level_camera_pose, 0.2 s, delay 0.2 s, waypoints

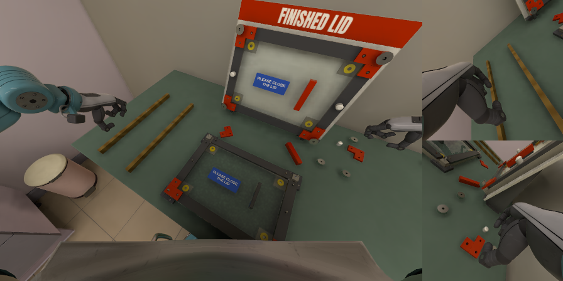R 586 412 279, 0 100 0, -79 0 61, 24, tips 16 19 107, 16 74 108, 6 43 74. L -321 363 332, 0 100 1, -31 1 -95, 22, tips 17 -22 106, 17 -73 108, 6 -44 74. Base. Head 0 55. Camera 501, 0 82 57, 100 0 0
R647603320500600500421500561024t500500500i500500500m500500500 L420591333500600501469501405022t500500500i500500500m500500500 B500500500 E500500

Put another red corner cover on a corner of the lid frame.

R646605318500600500421500561025 Lt500501500i500501500m500500499 E501500
